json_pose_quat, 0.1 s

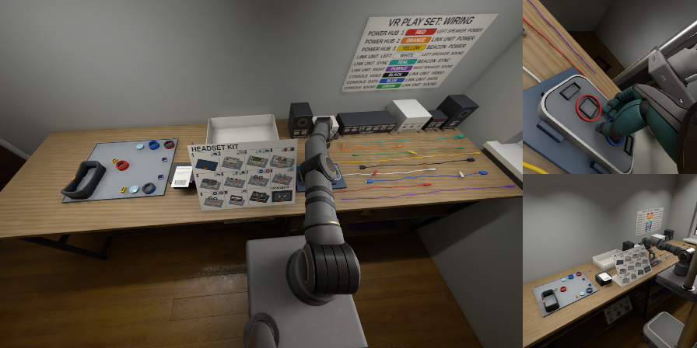R 493 -180 842, 0 -1 -100, -100 0 0, 20, tips 13 23 105, 18 55 105, 3 55 105. Base. Head -5 55. Camera 12 152 1538, 57 -5 -82, -9 -100 0
{"arm": {"position": [0.493, -0.180, 0.842], "rotation": [0.003, 0.708, -0.707, 0.001], "gripper": 0.020, "thumb": [0.013, 0.023, 0.105], "index": [0.018, 0.055, 0.105], "middle": [0.003, 0.055, 0.105]}, "base": [0.000, 0.000, 0.000], "head": [-0.089, 0.960]}

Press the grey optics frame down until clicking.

{"arm": {"position": [0.493, -0.180, 0.838], "rotation": [0.002, 0.708, -0.707, 0.002], "gripper": 0.021, "thumb": [0.013, 0.022, 0.104], "index": [0.017, 0.056, 0.106], "middle": [0.003, 0.056, 0.105]}}
